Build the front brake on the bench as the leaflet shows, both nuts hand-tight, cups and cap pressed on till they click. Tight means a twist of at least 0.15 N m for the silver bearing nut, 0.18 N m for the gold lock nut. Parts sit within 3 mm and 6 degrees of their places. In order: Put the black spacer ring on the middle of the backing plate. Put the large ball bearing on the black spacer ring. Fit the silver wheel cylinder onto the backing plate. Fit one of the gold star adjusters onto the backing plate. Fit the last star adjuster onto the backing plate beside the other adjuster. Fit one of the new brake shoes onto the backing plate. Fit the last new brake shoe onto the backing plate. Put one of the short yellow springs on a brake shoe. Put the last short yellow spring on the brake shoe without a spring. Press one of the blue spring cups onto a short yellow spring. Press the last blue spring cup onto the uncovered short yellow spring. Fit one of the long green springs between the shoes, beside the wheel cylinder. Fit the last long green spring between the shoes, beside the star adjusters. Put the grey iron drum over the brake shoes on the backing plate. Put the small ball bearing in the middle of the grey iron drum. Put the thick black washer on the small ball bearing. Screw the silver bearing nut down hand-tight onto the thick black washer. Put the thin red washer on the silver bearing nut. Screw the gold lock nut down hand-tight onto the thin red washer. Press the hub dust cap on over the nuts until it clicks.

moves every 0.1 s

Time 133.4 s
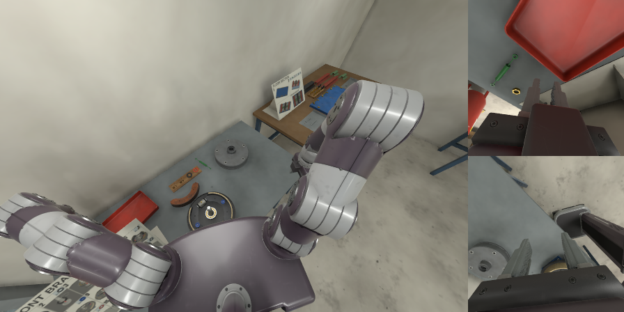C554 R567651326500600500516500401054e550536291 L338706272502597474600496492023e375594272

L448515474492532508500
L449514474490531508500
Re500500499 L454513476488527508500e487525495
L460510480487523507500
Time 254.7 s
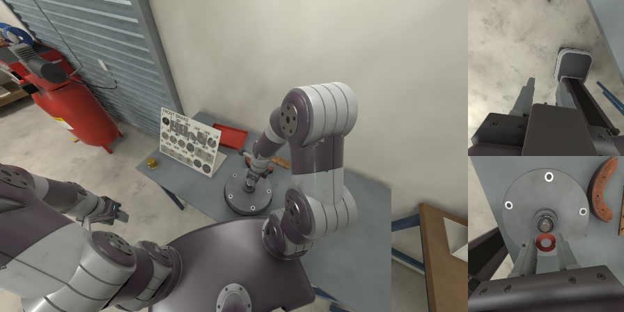C554 R523658327496600503552499586035e532538295 L393652284500600500598500518040e425538260

hold
hold
R494512504e493507517
R489523507e487515529
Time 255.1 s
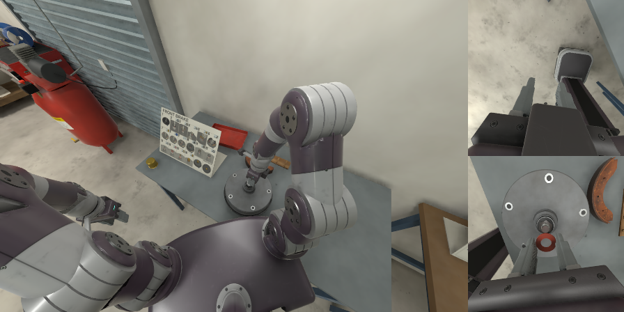C554 R522660328495600503552500585035e531539297 L393652284500600500598500518040e425538260

R491523506
R497516503
R500510500
R501507498
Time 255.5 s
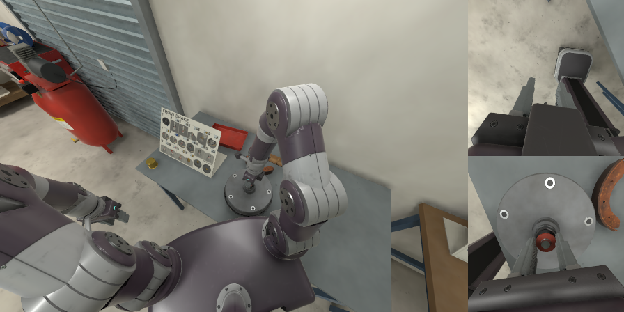C554 R520667329495600503552500585035e529544305 L393653284500600500598500518040e425538260

R501505498
R500504500
R500502500
hold
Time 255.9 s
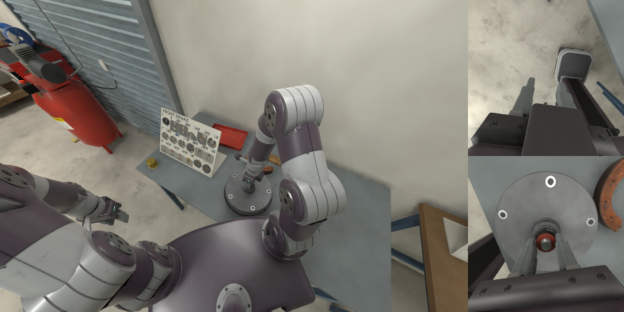C554 R519669329495600503552500585035e528545306 L393653284500600500598500518040e425538260

hold
R501501499500500500514
R501501499500500500507
R500500500
